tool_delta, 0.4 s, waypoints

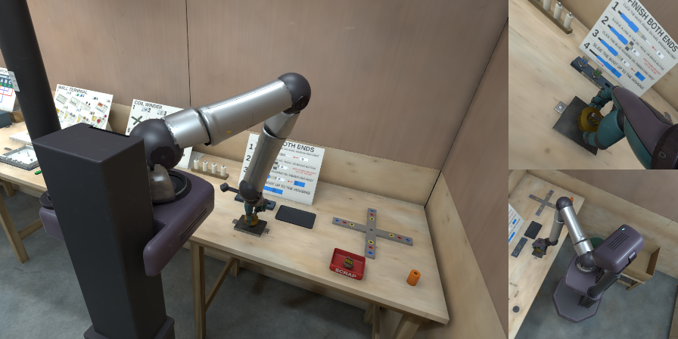R 36 738 912, -3 100 0, 28 1 96, 45, tips 11 15 124, 24 75 125, 6 76 125, -10 43 56, -22 42 51. Base. Camera 786, 3 50 87, 100 -7 0

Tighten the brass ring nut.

R499501500498498612485t509533492i498485497m500485496r500500500l500500500 B500500500
